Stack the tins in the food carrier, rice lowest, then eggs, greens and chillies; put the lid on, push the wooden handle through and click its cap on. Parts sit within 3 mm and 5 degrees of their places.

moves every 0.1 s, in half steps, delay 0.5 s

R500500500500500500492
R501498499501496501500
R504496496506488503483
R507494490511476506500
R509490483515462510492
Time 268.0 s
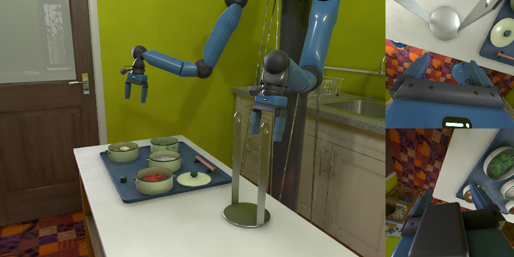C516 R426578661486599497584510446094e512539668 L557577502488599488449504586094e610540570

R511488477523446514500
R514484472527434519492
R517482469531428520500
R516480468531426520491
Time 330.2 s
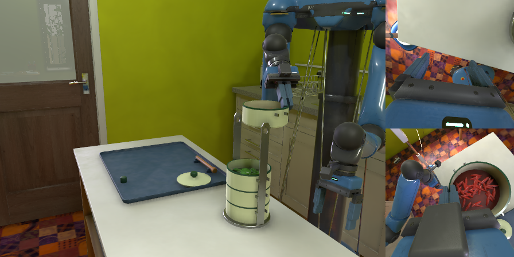C516 R568550483504572431400501494006e577573568 L595621452488599489450504587094e649583520

R472516486499502501500
R486530494
R496546501
R500564503
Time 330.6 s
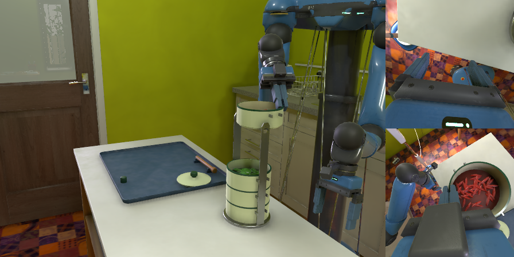C516 R562550480504573431400501495006e575572567 L595621452488599489450504587094e649583520

R501580501
R499586501
R499582501
R500564503
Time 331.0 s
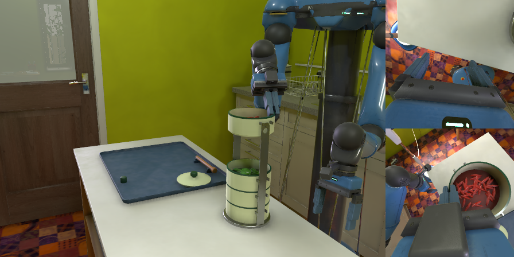C516 R557556477503572431400501496006e572572568 L595621452488599489450504587094e649583520

R501542501
R501522501
R500512503
hold
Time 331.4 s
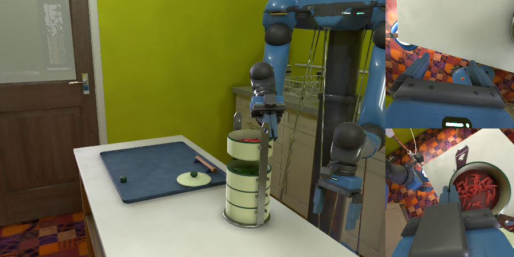C516 R557573477503572431400501496006e576578577 L595621452488599489450504587094e649583520

hold
hold
R500500500500500500512
hold
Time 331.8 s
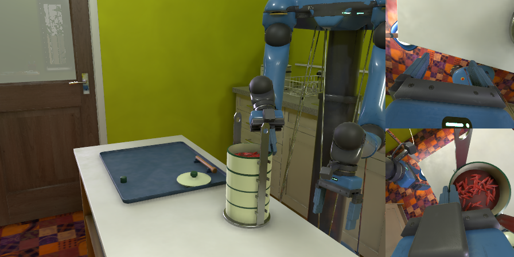C516 R557582477503572431400501496006e578581582 L595621452488599489450504587094e649583520

hold
hold
hold
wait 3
R501492504
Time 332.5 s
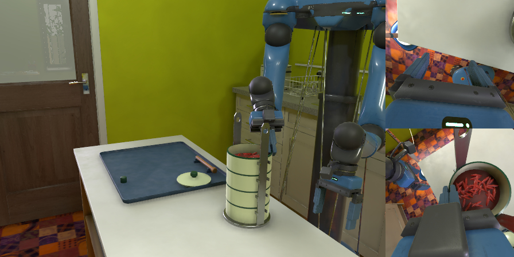C516 R557583477503572431400501496008e578582582 L595621452488599489450504587094e649583520

R501484507
R499470513
R497460523
R490462535500504500500
R483470545500508500500
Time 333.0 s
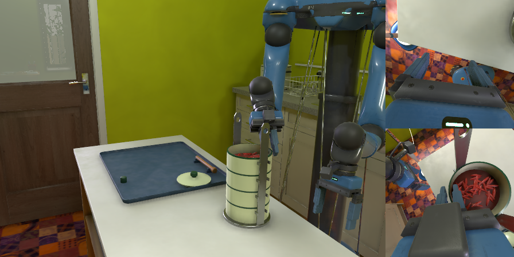C516 R557583478503572431400501496018e578582582 L595621452488599489450504587094e649583520

R474488555501514499500
R464510563501520499500
R454534567500524500500
R448550567500528500503
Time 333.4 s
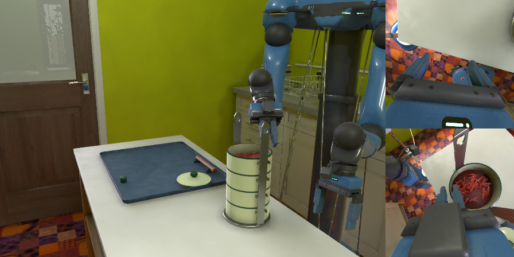C516 R556576481503572431400501496018e577581582 L595621452488599489450504587094e649583520

R445558567500528500500
R443558567499530499509
R441558568499530499500
R440556567500528500515
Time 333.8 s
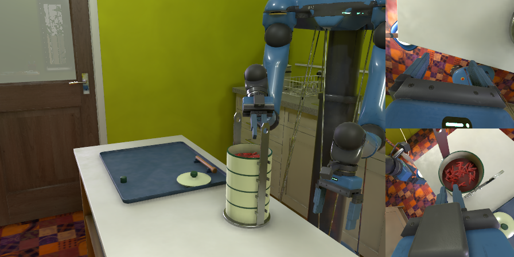C516 R549575494495572431400501509018e577584588 L595621452488599489450504587094e649583520

R437554564501528501500
R434554564501528501507
R433552563501528501500
R433552563501526501504
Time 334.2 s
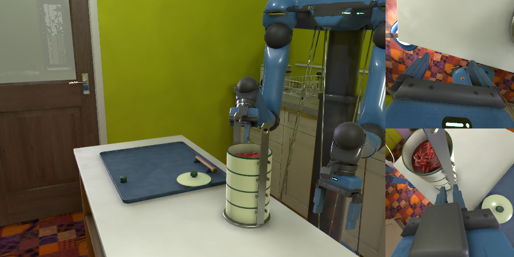C516 R537588509480572433405502531026e581589604 L595621452488599489450504587094e649583520

R433550563501526501500
R435548560500526503500
R444542551500522503500
R455532540501516501500
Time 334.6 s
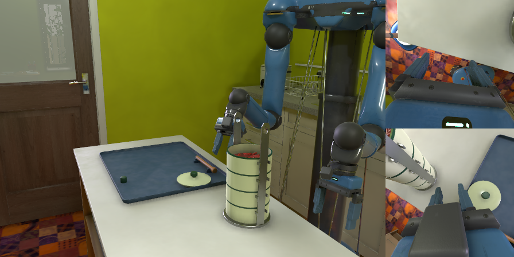C516 R522600523467572439413502550040e587591615 L595621452488599489450504587094e649583520

R469522529501512501500
R482514519501508501500
R492506509
R497500503500502500500
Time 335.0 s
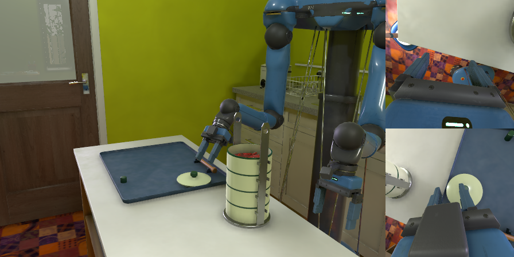C516 R508611536455572447424501565044e590591620 L595621452488599489450504587094e649583520

hold
hold
hold
R496510496
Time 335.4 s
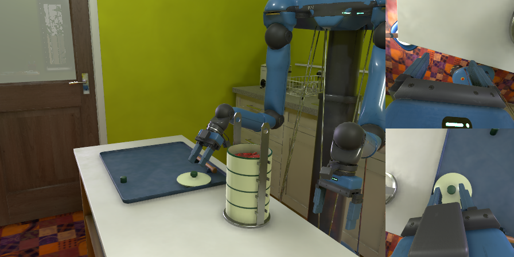C516 R502615542451572451430500571044e591591620 L595621452488599489450504587094e649583520

R490522490
R486530486
R486534486
R490528490
R496518496
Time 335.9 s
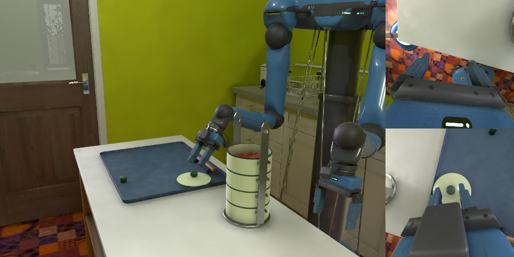C516 R502615542450572451430500571044e591591620 L595621452488599489450504587094e649583520

R499508499
R500502500
hold
R501500501500500500460
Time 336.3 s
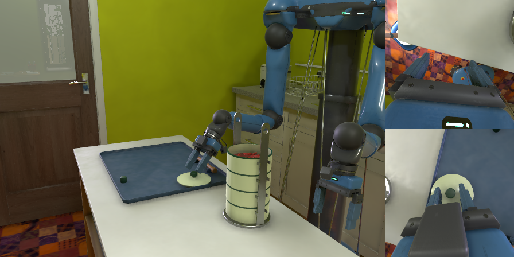C516 R499622539451572451430500571044e589591619 L595621452488599489450504587094e649583520

R500500500500500500460
R500498500500500500460
hold
R500500500500500500471
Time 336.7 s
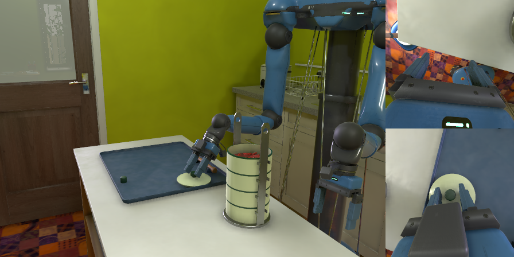C516 R498624539450572451430500571044e588591618 L595621452488599489450504587094e649583520

R500500500
hold
hold
hold
hold
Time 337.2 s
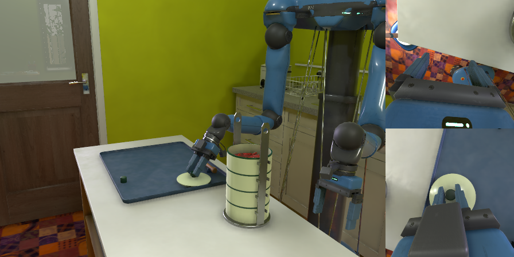C516 R498624539451572451430500571027e588591618 L595621452488599489450504587094e649583520

R500488500
R499476504
R493466516500504500500
R485462530500510500500
R473460550500516500500
R465462567500520500500
R461470577500522500500
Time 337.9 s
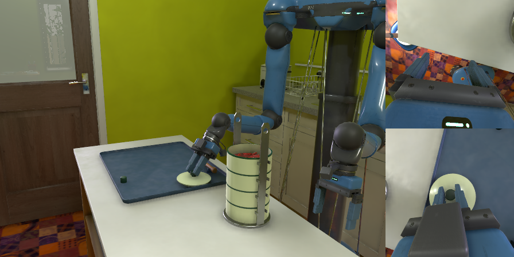C516 R498623539450572451430500571027e588591618 L595621452488599489450504587094e649583520

R464474579501524501500
R481466560501518501500
R503452534
R527436504500498500500
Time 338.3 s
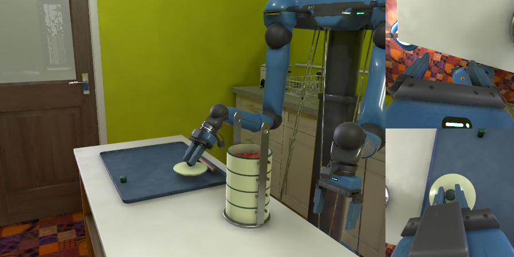C516 R494614547447572456436500577027e588591618 L595621452488599489450504587094e649583520

R544424481500490500500
R555418467500486500500
R562416460500482500500
R565416457500482500500
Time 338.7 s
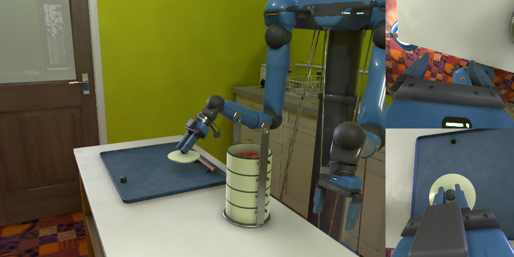C516 R488607562441572464448500585027e589591619 L595621452488599489450504587094e649583520

R563416456499482499500
R563424453499482499500
R566436447500486500500
R570452440500490500500
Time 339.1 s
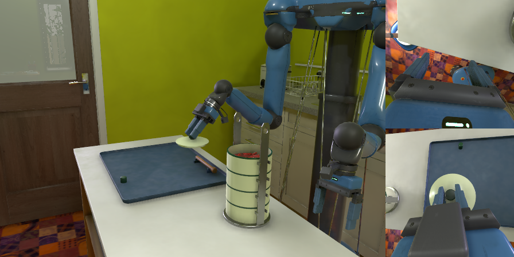C516 R498591558443572460442500581027e588591619 L595621452488599489450504587094e649583520

R573466432500492500500
R574480424
R577490419
R577496419
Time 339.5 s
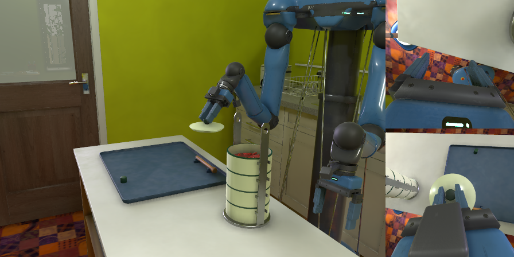C516 R512574548449572453432500573027e583590613 L595621452488599489450504587094e649583520

R577498419499500499500
R577498419
R574496422
R566496419
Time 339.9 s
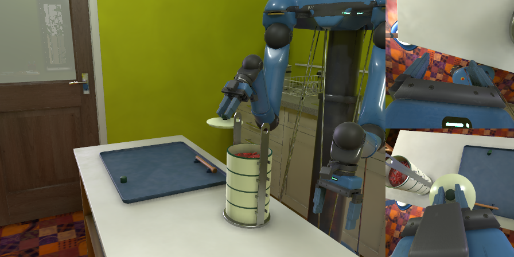C516 R528568533451572451429499571027e581589605 L595621452488599489450504587094e649583520

R553498418
R530500415
R509502414
R488502424
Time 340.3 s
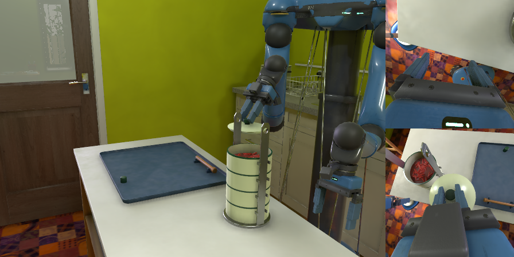C516 R545567515451572451430500571027e585587595 L595621452488599489450504587094e649583520

R477500435
R477500455
R484500473
R491500489
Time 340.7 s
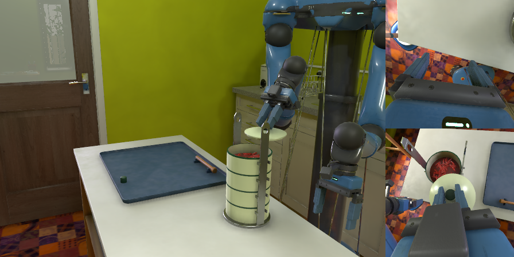C516 R555567497451572452430500571027e588583582 L595621452488599489450504587094e649583520

R497498497
hold
hold
R500498500500502500500
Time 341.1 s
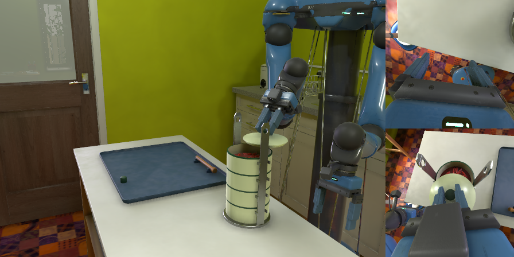C516 R551568484451572451430500571027e586578573 L595621452488599489450504587094e649583520

hold
hold
hold
R489502497
R476502490
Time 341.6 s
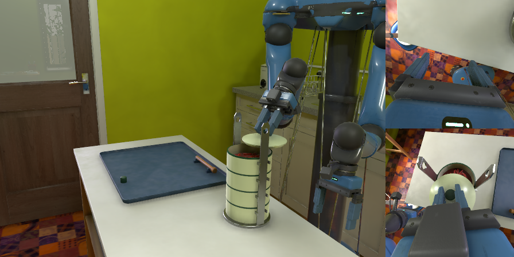C516 R550568483451572451430500571027e586577572 L595621452488599489450504587094e649583520

R462504482499498501500
R453508479
R462510482499500501500
R474512489
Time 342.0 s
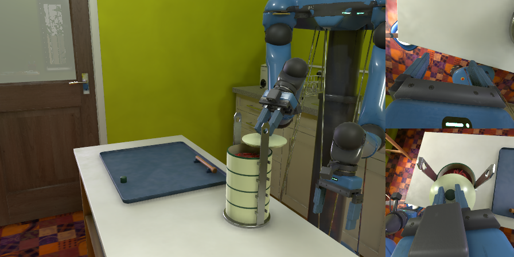C516 R550568483451572451430500571027e586577572 L595621452488599489450504587094e649583520

R487516496
R497518500
R500514500
R500508500
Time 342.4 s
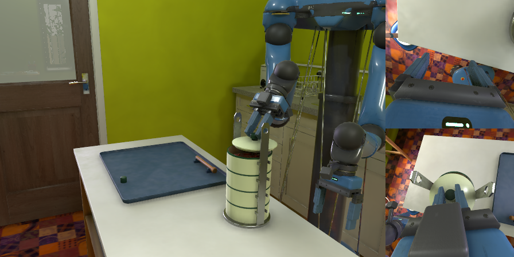C516 R542569479450572451430500571027e583576571 L595621452488599489450504587094e649583520

R501504501
R501502501
hold
hold
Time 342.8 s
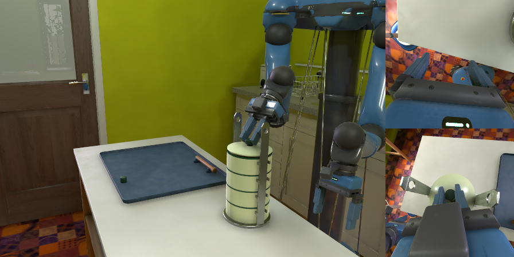C516 R539573478450571451430500571027e581576571 L595621452488599489450504587094e649583520

R500502500500500500513
hold
hold
hold
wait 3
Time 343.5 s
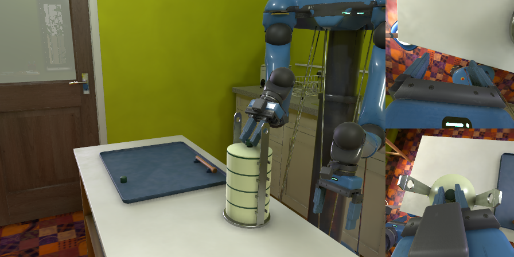C516 R539574477450571451430500571027e581576572 L595621452488599489450504587094e649583520

hold
R506496506 L497498509500510500500
R514494514 L492496520499520501500
R526488525 L486494537496536501500
R533482538 L482490552494552503500
R533480552 L476488567493570504500
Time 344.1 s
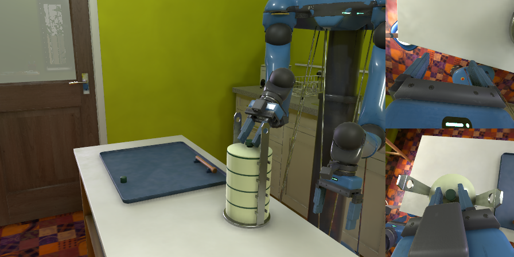C516 R539574477450571451430500571040e581576572 L595621452488599489450504587094e649583520

R525484563 L471486578493582504500
R502490569501504499500 L470486585492586503500
R479498575 L468486587492588503500
R454506578500504500500 L468486587493590504500
